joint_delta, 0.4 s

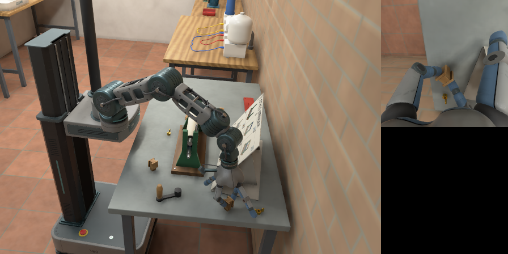R joints 59 -42 55 71 5 47 -70, 635 -323 807, 10 -10 -99, 67 74 0, 25, tips 0 -21 157, 121 0 141, 0 23 157, -123 0 139. Torso joints 569. Base. Camera 571 -1192 1693, -9 83 -55, 99 15 5

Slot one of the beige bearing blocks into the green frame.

R503498474508500515496485t500511494i489500508m500482490r512500509 B500500500
